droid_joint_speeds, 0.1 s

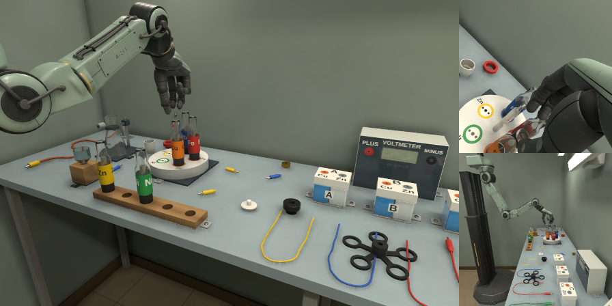R joints 2 18 101 13 -82 -18, 673 44 230, 3 1 -100, 95 32 3, 38, tips 20 27 148, 31 85 150, 8 85 150, -13 48 79. Torso joints 787. Base. Camera 20 -583 427, 78 51 -37, 54 -84 -1

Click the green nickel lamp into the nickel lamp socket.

[0.18, -0.47, 0.62, 0.05, -0.22, -0.08, 0.66, 0.000, 0.000, 0.000, 0.000, 0.000, 0.000, 0.000, 0.000, 0.000, 0.000, 0.000, 0.000, 0.000, 0.000, 0.000, 0.00]
